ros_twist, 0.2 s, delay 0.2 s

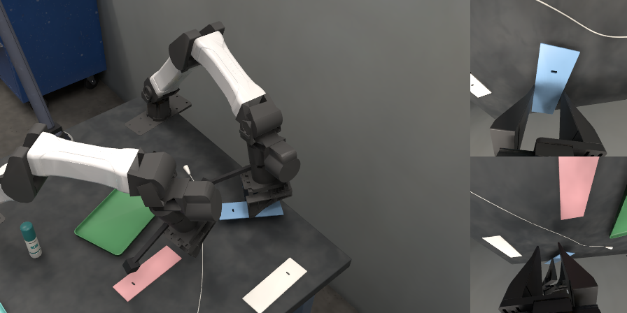R 497 -10 77, 2 48 -88, -100 0 -2, 34. L 490 192 37, 13 10 -99, -78 62 -4, 49. Camera 993 -470 997, -46 55 -69, 74 67 4

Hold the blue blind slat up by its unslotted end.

right_twist: {linear: {x: 0.000, y: 0.000, z: 0.000}, angular: {x: 0.00, y: 0.00, z: 0.00}}
right_gripper: {position: 0.034}
left_twist: {linear: {x: 0.001, y: 0.002, z: -0.008}, angular: {x: -0.03, y: -0.01, z: 0.70}}
left_gripper: {position: 0.039}
